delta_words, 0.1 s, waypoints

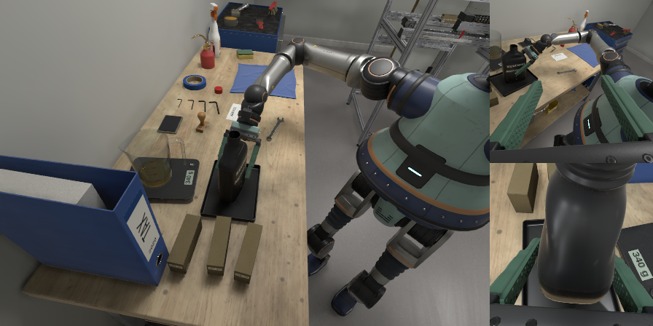R -5 531 484, -25 65 -72, -95 -2 32, 80. L 407 163 254, -44 32 83, 76 -36 54, 80. Camera 626, 4 72 70, 100 -6 0

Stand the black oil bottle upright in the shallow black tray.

R right 1 down 1 tipaway 0 L right 0
